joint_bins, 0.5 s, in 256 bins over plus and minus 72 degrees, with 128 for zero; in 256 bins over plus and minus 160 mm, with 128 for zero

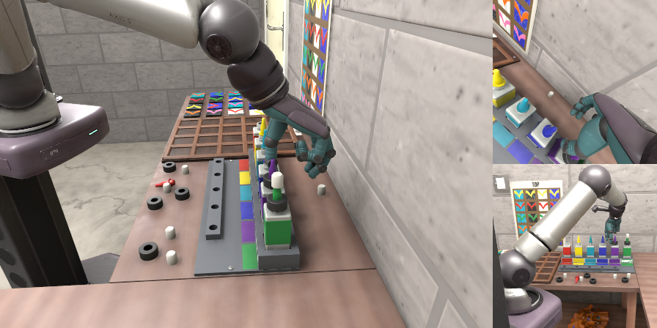R joints 32 51 40 67 -11 44 -37, 697 -38 104, -7 -4 -100, 84 53 -8, 47, tips 18 14 125, 24 76 125, 6 77 126, -10 40 66, -21 39 59. Torso joints 595. Base. Camera 797 -510 370, -32 82 -47, 94 34 -4

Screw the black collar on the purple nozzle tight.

130 132 128 121 128 132 123 113 127 127 127 128 128 128 128 128 128 128 128 128 128 128 128 128 128 128 128
